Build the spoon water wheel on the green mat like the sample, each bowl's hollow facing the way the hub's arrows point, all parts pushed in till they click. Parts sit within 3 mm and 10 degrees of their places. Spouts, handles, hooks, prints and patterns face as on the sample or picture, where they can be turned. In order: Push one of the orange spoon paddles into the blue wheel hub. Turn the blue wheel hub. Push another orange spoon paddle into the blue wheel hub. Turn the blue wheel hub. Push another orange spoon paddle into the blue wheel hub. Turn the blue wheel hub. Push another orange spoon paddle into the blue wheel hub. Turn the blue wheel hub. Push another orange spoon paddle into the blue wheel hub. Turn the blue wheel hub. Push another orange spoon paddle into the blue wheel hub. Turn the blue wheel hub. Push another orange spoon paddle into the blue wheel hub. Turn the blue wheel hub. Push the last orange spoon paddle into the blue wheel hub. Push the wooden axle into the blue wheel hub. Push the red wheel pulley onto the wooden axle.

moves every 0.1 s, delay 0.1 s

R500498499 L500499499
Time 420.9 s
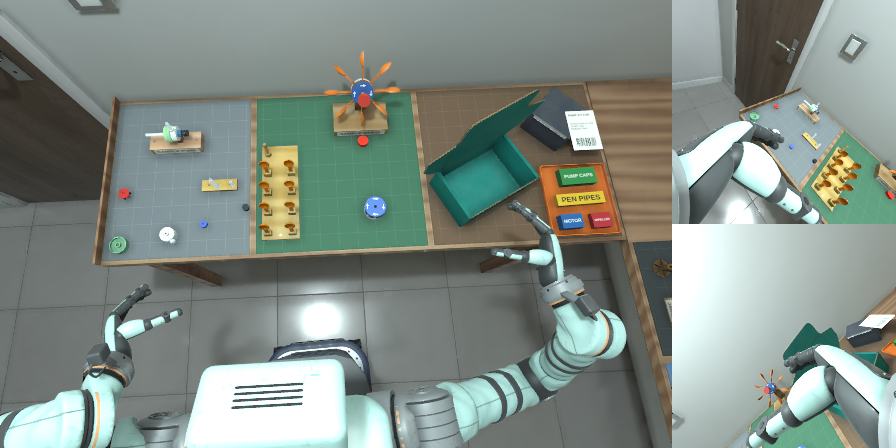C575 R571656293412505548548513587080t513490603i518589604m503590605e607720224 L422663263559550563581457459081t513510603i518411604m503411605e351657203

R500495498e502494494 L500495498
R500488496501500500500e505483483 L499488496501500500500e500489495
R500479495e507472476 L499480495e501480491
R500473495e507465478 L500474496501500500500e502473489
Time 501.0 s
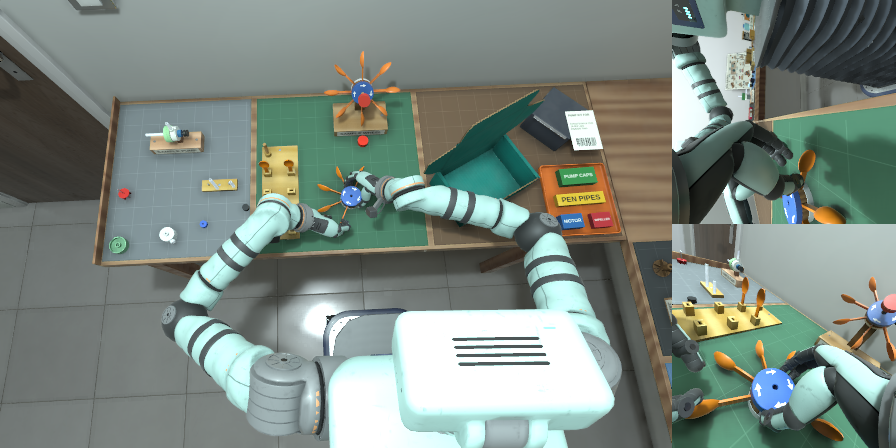C575 R510734337464592483458500591049t511510605i519573605m503571606e607696300 L496727318529584546411507545021t513478604i518444605m504444605e419703255

R501499499500501500500 L466466520481481490500
R501498499500506500500 L467468520481481490500
R501498498500512500500 L470471519482481489500
R501499496500518500500 L474478518482481489500
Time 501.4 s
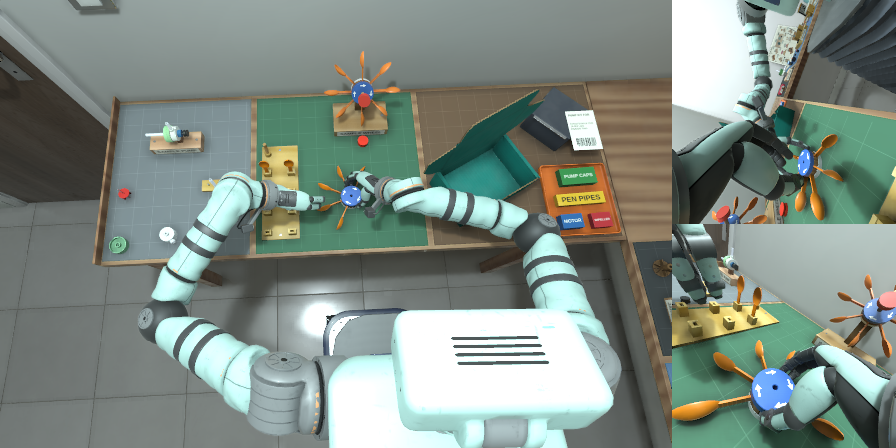C575 R510734337464592485464501593049t510510605i519572605m503571606e606696300 L481713327533590530406530512021t513478604i518444605m503444605e413692255

R501499496501524500500 L478485518482481489500
R500499496501527500500e482512494 L483492517482480490500
R500499496500527500500 L486498516481480490500
R500499496500527500500 L489502515481481489500
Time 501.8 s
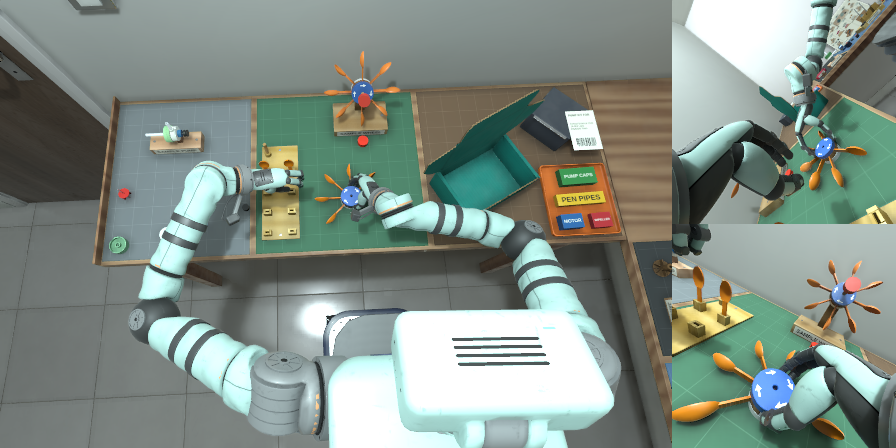C575 R510734336460592499500500600049t510510605i519572605m503571606e601702298 L472708334542590515414544474021t513478604i518444605m503444605e411687255

R500499496500526499500 L491504515482481489500
R500499496500520499500 L491505515482481490500
R500499497501514500500t501510499i499494500m500497500 L491506514482481490500
R501499498501508500500t500503500i500498500m500499500 L491505514482480490500
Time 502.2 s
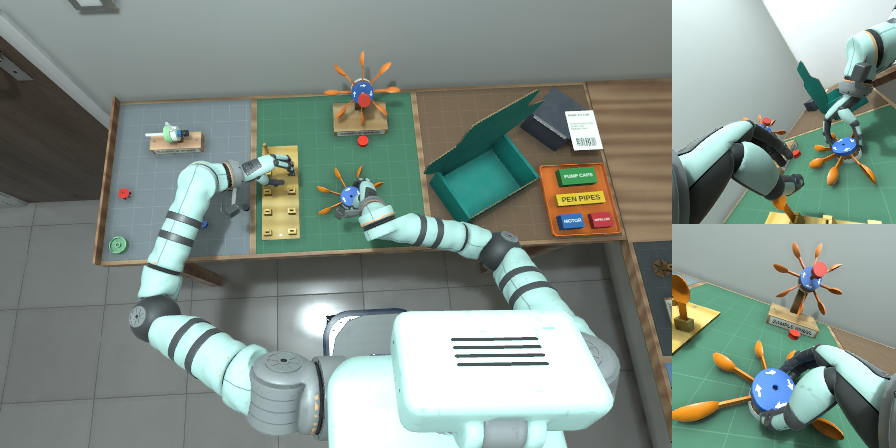C575 R509734335463592512533501594049t510510605i519572605m503571606e591708293 L467710341554584503435544438021t513478604i518444605m503444605e411687256

Rt500499500i500501500m500501500 L491505514482481490500
Rt500498500i500501500m500501500 L492505514482481490500
R500497500500499500500t500498500i500502500m500502500 L492506513482480489500
R500491500500495500500t500498500i500502500m500503500 L491505513482481489500
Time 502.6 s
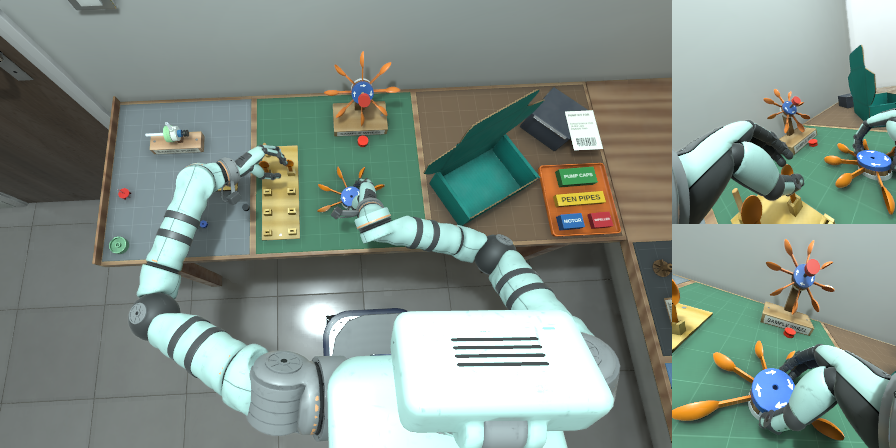C575 R509734335464592514537500593052t510508605i519574605m503572606e589710291 L463713348567574498465530412021t513478604i518444605m503444605e411686257

R501485500500489500500t500493500i500505500m500506500e511488511 L490505513482481490500
R502487501500482500500t502492500i500505500m500506500e519483514 L491505512482481491500
R502491502500477500500t502494500i499503500e523483513 L494505511484483491500
R501495501500474500500t502497500e524484511 L502507508489488494500
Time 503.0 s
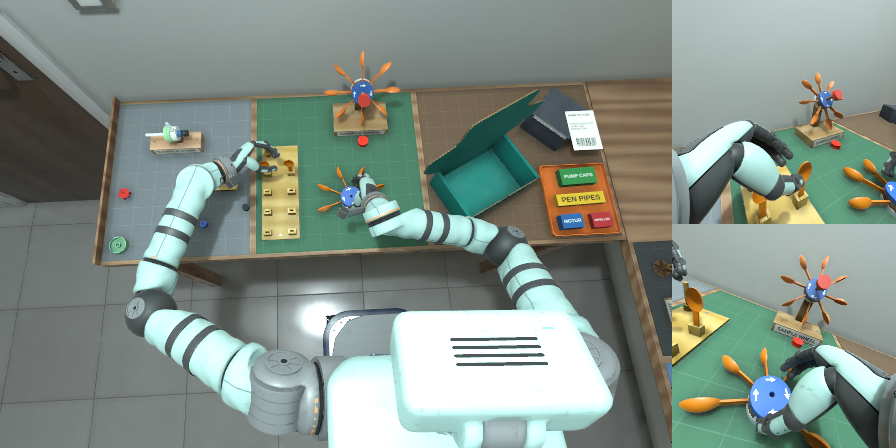C575 R509730336462592506517500599064t511502605i519579605m503578606e593705295 L459716354579561500495507400021t513478604i518444605m503444605e411683258

R501498502500474501500e522484509 L508508504494494497500
R501498502500474501500 L507504501497497499500
R501498502500475500500t501500500
R501498501500481500500
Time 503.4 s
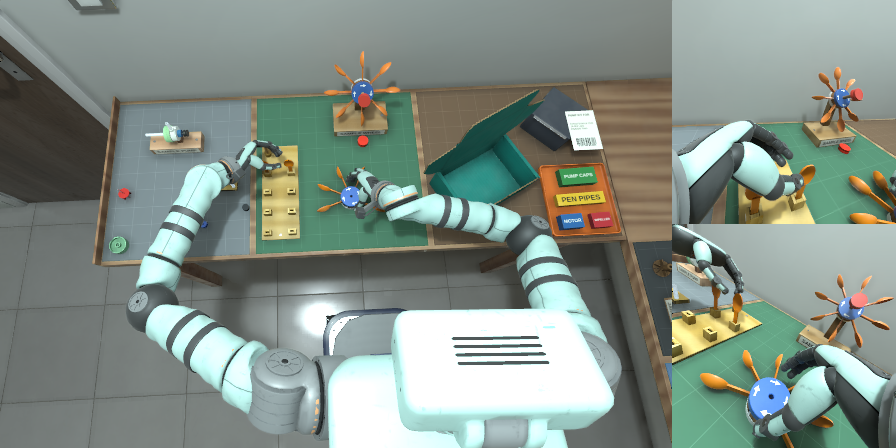C575 R509729336462592491477500597066t512500605i518579605m503579606e603698299 L461719356582558502505498400021t513478604i518444605m503444605e411682260

R501498501500487501500
R501498500499493501500
R501498499
hold
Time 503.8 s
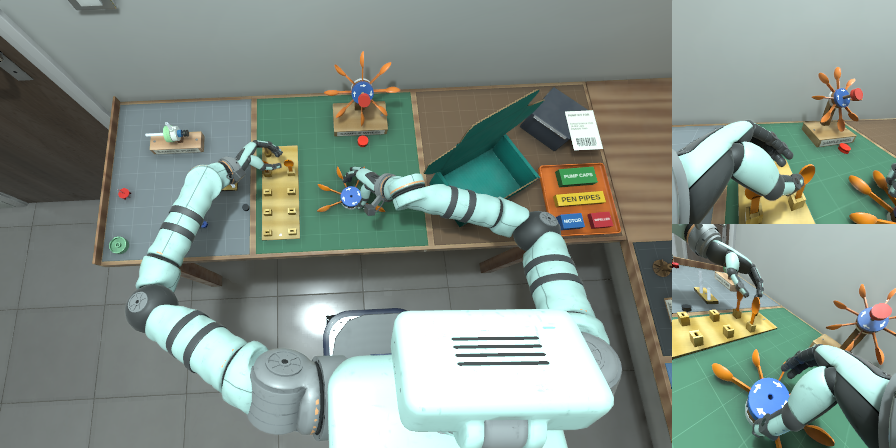C575 R509729337464592484461500592066t513500605i518579605m503579606e606695301 L461719356582558502505498400021t513478604i518444605m503444605e411682260

hold
R501504499501498500500 L507503499501500500500
R501509499501497500500t500502500i500497500m501498500 L513507499t499499501i500503500m500502501
R501510499500498500500t500504500i500495500m501495500 L515508499t499497501i500505500m500504501
R501508499500498500500t500504500 L514507500t500496500i500505500m500505500
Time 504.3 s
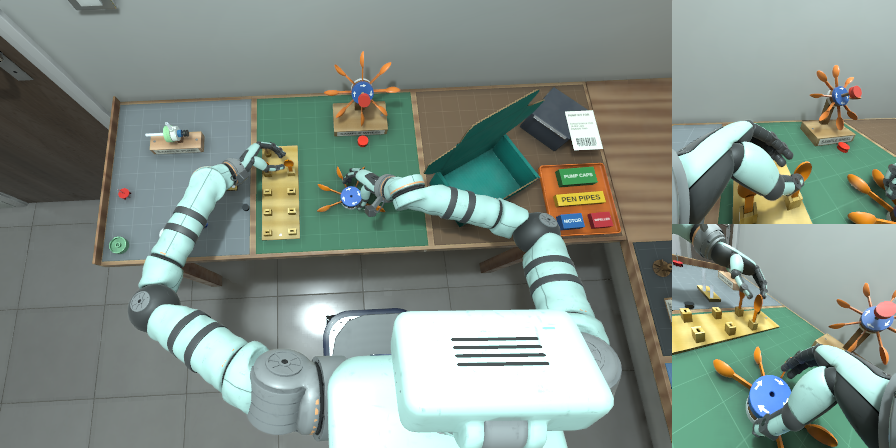C575 R509731337464592484459500591066t513500605i518579605m503579606e606696300 L463721356582558503505498400021t513478604i517444605m503444605e412683261

R501504499t500504500i500495500m500495500 L509503499t500495500i500506500m500506500
Rt500504500i500495500m500495500 Lt500495500i500506500m500506500
Rt500504500i500495500m500495500 Lt500495500i500506500m500506500
Rt500504500i500495500m500495500 Lt500495500i500506500m500506500
